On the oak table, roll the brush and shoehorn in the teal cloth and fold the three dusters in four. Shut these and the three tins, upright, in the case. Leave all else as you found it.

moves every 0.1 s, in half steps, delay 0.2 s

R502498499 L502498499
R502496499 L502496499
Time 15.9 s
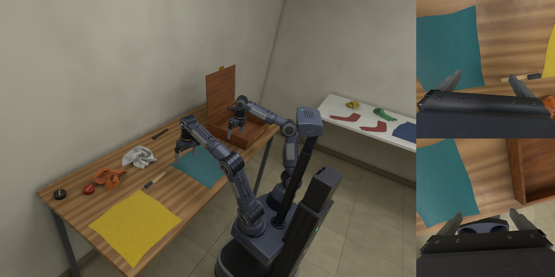C534 R562716589500600500572500569110e634680568 L490724529500600500428500431110e546683477

R502490499e500492500 L502490499e498492501
R504482500e500480500 L503480501e500482500
R504472500e500472500 L503472501e500472500
R502464499e500466500 L503464498e500464500
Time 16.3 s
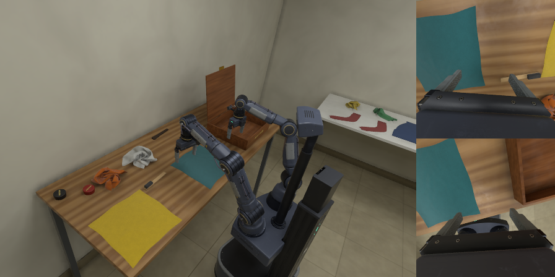C534 R562714589500600500572500569110e634678568 L490721529500600500428500431110e545681477

R502456499e498460501 L502456499e500458500
R502450499e497458502 L502448499e499458503
R503446501e496460500 L503446501e499458505
R503448501e496458500 L502448499e498458504
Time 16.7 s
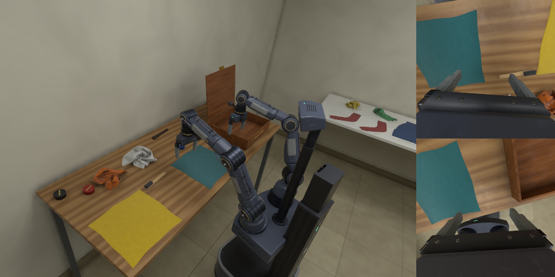C534 R562706589500600500572500569110e634672568 L490714529500600500428500431110e546675477

R502456499e497458499 L502454499e498458501
R502458499e500458500 L502458499e498458501
R502458499e500458500 L503456501e500458500
R503454501e500456500 L503454501e500456500
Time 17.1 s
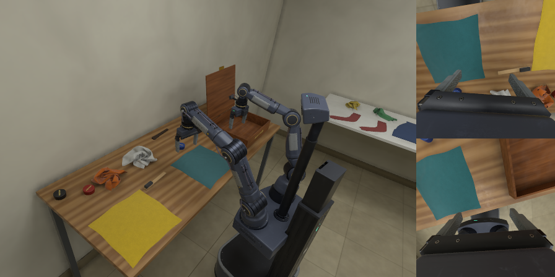C534 R562696589500600500572500569110e633663568 L490704529500600500428500431110e545666478

R504454500e500458500 L503454498e501456502
R503456498e500458500 L502456499e500458500
R502460499e500458500 L502460499e498460501
R502458499e498458501 L503456501e498458501
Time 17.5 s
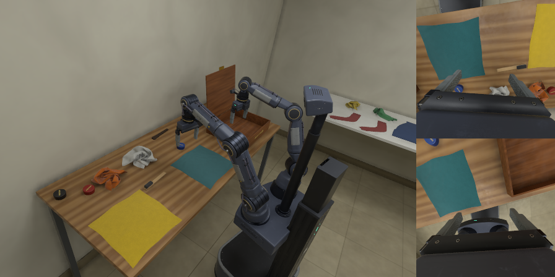C534 R562686589500600500572500569110e633654568 L490694529500600500428500431110e545657478

R502458499e498458501 L504458500e500458500
R503456501e498458501 L503456498e500458500
R503452501e498456501 L502452499e499456503
R503454498e498456501 L502452499e499456503
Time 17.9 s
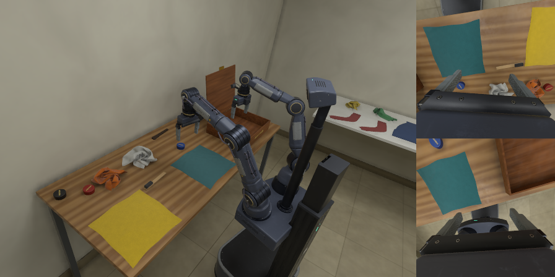C534 R562678589500600500572500569110e633645568 L490686529500600500428500431110e545648477

R503458498e500458500 L503458501e498458501
R502458499e500458500 L503458501e498458501
R503454501e497458499 L502454499e499458503
R503456501e498458501 L503454498e499458503
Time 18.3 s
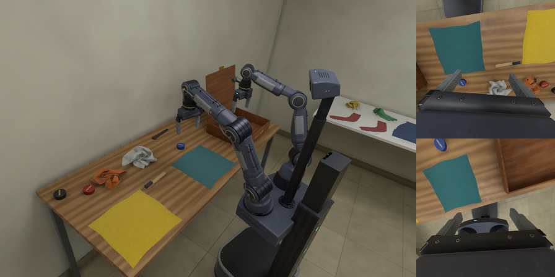C534 R562667589500600500572500569110e633633568 L490675529500600500428500431110e545636478

R503456498e498458501 L503454498e498458501
R503456498e498458501 L503456501e498458501
R503458498e500458500 L502458499e498458501
R503458501e498458501 L502458499e498458501
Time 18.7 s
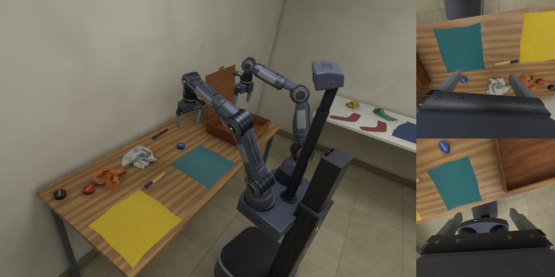C534 R562659589500600500572500569110e633627568 L490666529500600500428500431110e545629478

R503456501e498458501 L503456498e500456500
R503458501e500456500 L504458500e500456500
R503468498e503456501 L504466500e502456499
R503476498e503466501 L502476499e500468500
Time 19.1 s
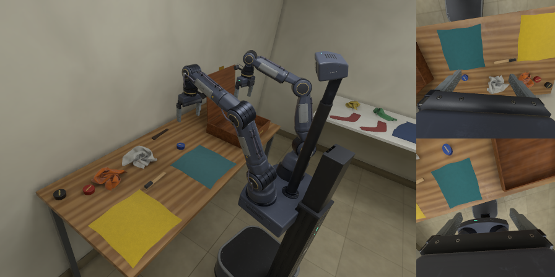C534 R562650589500600500572500569110e633617568 L490658529500600500428500431110e545620477

R503486501e500484500 L502486499e498484501
R503494501 L503494501
hold
hold
